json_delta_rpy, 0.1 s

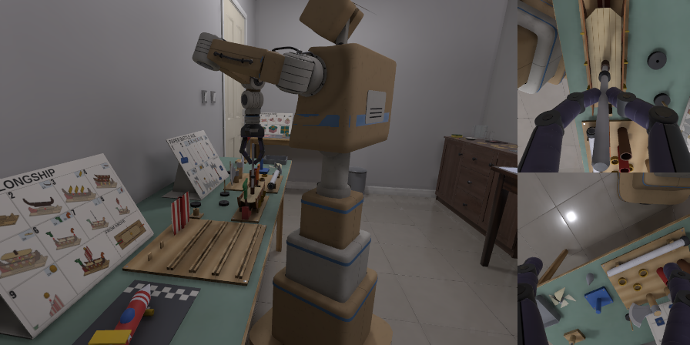R 307 -352 314, 0 0 -100, 0 100 0, 126, tips 0 -74 146, 0 74 147. L 287 140 192, -1 -2 -100, 87 49 -2, 3, tips 0 10 145, 0 -10 146. Base. Camera -410 967 423, 61 -75 -25, -78 -63 2

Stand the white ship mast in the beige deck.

{"left": {"position": {"x": 0.1, "y": 0.3, "z": -2.1}, "grip": 0.00}}
